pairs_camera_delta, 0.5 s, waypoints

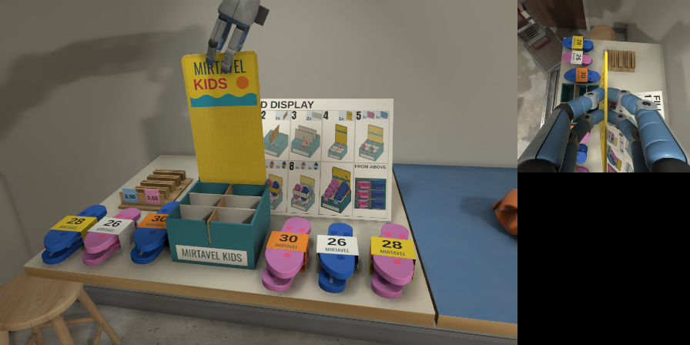R -82 -229 753, -41 77 50, 15 -48 87, 0, tips 19 -4 146, 18 9 146, -18 6 146, -18 -6 146. Base. Camera 475, -4 -91 -41

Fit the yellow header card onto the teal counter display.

position x=+7 y=+4 z=+0 rotation rx=+0.6 ry=-0.5 rz=+1.1 thumb thumb_x=+0 thumb_y=+28 thumb_z=-19 index index_x=+0 index_y=-40 index_z=-29 middle middle_x=+0 middle_y=-38 middle_z=-29 ring ring_x=+0 ring_y=+40 ring_z=-31 | base forward=+0 left=+0 turn_left=+0.0
